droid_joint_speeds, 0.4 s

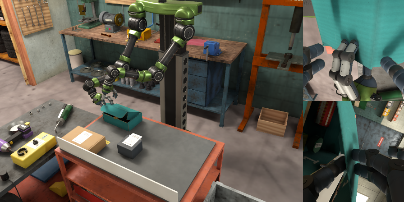R joints 7 28 62 44 -88 -125, 617 -77 965, -23 96 -19, -47 7 88, 2, tips 0 -14 145, 12 4 142, -12 5 143. L joints -25 36 78 -1 -83 -155, 630 -74 1011, -20 -18 -96, 98 -9 -19, 78, tips 0 47 146, 12 -48 146, -12 -48 146. Torso joints 674. Base. Camera 1722 1178 1968, -67 -53 -52, -60 80 -4

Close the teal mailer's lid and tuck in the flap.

[0.00, 0.00, 0.00, 0.00, 0.00, 0.00, 1.00, 0.000, 0.000, 0.000, 0.000, 0.000, 0.000, 0.000, 0.000, 0.000, 0.00, 0.02, 0.04, 0.00, -0.05, 0.00, 0.36, 0.000, 0.006, -0.001, 0.000, 0.000, 0.000, 0.000, 0.000, 0.000, 0.000, 0.000, 0.000, 0.000]
